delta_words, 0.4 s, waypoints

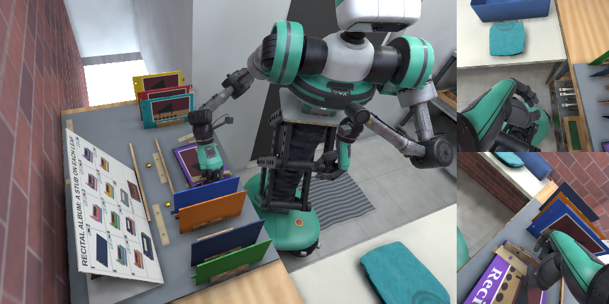R 33 813 612, 0 100 0, 44 0 -90, 19, tips 17 23 106, 17 71 108, 6 43 74, -10 40 66, -21 39 60. L 373 703 575, -58 81 8, -57 -47 67, 12, tips 15 -33 124, 24 -60 125, 6 -60 125, -10 -40 66, -21 -39 60. Base. Camera 868, 8 74 67, 99 -11 0

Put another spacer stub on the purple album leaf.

R down 19 tipaway 0 close 1t500500500i500500500m500501499r500499500l500500500 L right 0 open 1t499500500i500500500m500500500r500500500l500500500 B500500500
